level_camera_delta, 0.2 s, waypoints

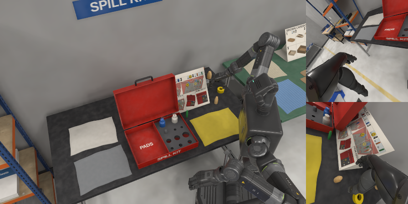R 430 1326 1442, -1 100 0, -96 -1 27, 76, tips 15 1 124, 24 93 126, 6 92 125, -10 40 66, -21 39 60. L 184 1147 562, 0 100 0, 98 0 -19, 96, tips 15 12 123, 21 -106 124, 4 -106 125, -13 -107 122, -28 -104 102. Base. Camera 1484, -4 71 70, 100 5 0

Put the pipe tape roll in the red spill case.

R526515537500506500499i500500500m500500500r500500500l500500500 L500500500 B500500500
